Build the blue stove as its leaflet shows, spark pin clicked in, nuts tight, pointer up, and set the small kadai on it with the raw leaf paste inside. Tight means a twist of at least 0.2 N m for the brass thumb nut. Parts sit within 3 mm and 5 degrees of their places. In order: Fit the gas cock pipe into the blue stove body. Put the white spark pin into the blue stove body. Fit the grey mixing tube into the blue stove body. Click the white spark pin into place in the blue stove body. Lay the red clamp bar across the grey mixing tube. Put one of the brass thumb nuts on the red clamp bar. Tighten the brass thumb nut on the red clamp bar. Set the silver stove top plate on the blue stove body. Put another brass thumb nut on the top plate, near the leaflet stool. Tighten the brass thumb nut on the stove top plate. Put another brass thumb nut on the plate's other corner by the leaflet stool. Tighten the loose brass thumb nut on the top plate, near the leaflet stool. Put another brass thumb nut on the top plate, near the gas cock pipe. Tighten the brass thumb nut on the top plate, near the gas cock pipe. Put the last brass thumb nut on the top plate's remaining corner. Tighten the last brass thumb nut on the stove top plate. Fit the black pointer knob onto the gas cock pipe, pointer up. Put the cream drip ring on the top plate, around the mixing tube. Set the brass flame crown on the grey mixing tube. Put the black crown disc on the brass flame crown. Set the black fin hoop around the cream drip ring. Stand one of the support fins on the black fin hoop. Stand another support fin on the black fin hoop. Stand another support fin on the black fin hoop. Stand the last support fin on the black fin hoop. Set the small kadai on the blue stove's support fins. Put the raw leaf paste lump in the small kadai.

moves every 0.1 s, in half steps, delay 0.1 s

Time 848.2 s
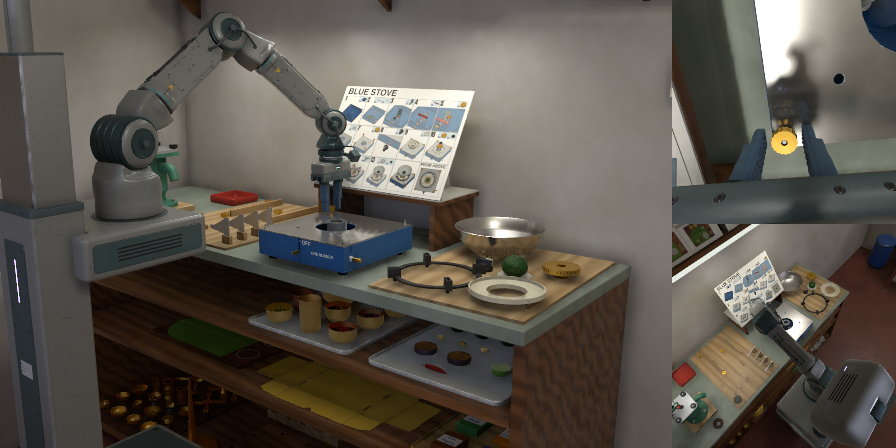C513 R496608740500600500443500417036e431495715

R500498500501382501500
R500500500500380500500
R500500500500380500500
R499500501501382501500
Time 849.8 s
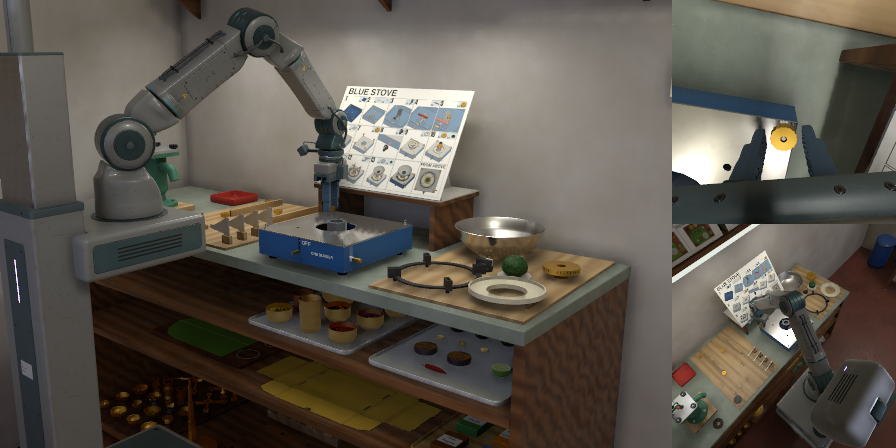C513 R496608740500600500534500594035e453493687

R499500501500496500500
R500500500501508501500
R500500500500550500500
R500500500500596500500
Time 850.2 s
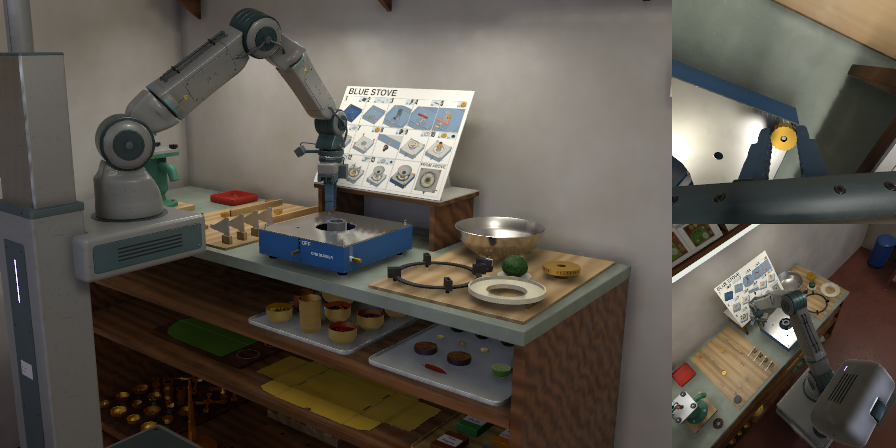C513 R496608740500600500524500597024e453494687

R500500500499618499500
R500500500499622499500
R500500500499624499500
R500500500500624500500
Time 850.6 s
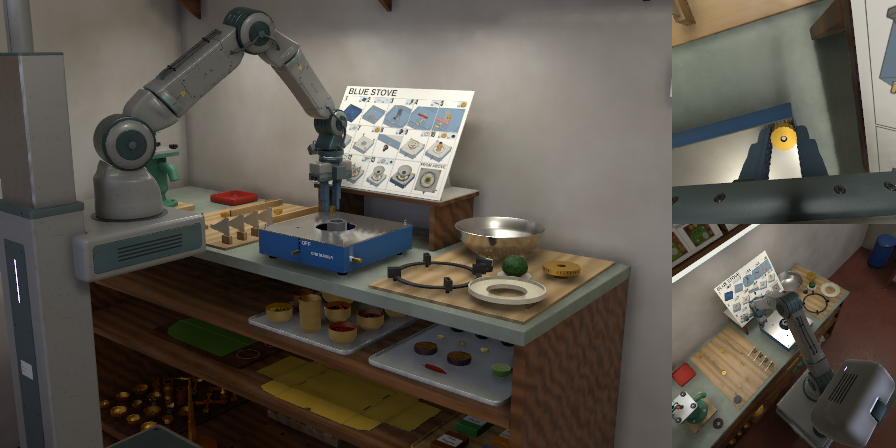C513 R496608740500600500584500554024e448492692

R500500500500622500500
R501500501499622501500
R503500500497624500500
R503500500499624499500
